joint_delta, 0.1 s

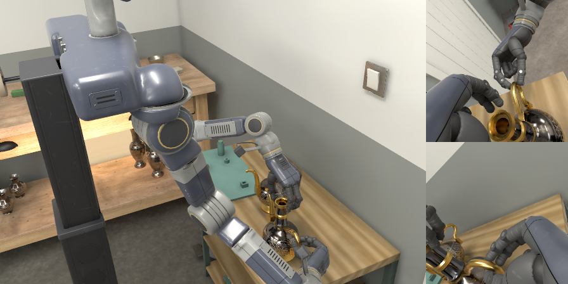R joints -6 21 81 52 44 -101 -45, 429 -215 129, 4 97 -26, 100 -4 0, 11, tips 15 34 124, 24 59 125, 6 61 125, -10 40 64, -21 39 58. L joints -8 29 -34 80 36 -72 -32, 434 -110 203, -1 0 -100, -27 96 1, 52, tips 15 -13 124, 24 -80 125, 6 -80 125, -10 -40 66, -22 -39 59. Torso joints 713. Base. Camera -113 -956 969, 33 81 -49, 91 -40 -6

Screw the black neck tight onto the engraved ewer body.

R501501499499499501500498t500501500i500499500m500500500r500500500l500501499 L449446507568276528820499t500500500i500500500m500500500r500500500l501500500 B500500500
